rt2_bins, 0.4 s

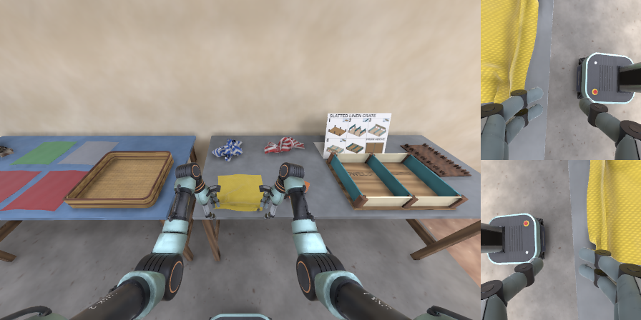R 522 -113 83, -13 34 -93, 99 0 -14, 44, tips 0 -31 145, 12 30 146, -12 30 146. L 523 117 83, -13 -34 -93, -99 0 14, 45, tips 0 32 145, 12 -30 147, -12 -30 147. Base. Head 0 42. Camera 136 0 741, 74 0 -67, 0 -100 0

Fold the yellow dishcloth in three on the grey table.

0 166 132 116 100 111 131 166 128 128 128 128 128 128 128 128 128 167 127 116 156 111 125 163 128 128 128 128 128 128 128 128 128 128 128 128 128 128
